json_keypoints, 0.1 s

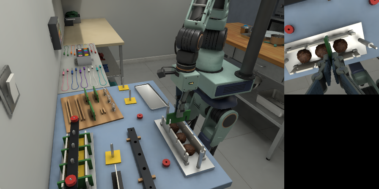R 301 235 135, 1 -1 -100, 0 -100 1, 5. Base. Camera 615 760 586, -25 -81 -53, -96 30 1
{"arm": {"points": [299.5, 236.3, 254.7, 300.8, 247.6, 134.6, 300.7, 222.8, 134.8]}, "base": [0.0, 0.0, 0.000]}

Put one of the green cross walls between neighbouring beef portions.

{"arm": {"points": [297.5, 237.1, 241.7, 298.9, 247.5, 121.7, 299.1, 227.4, 121.7]}, "base": [0.0, 0.1, 0.000]}
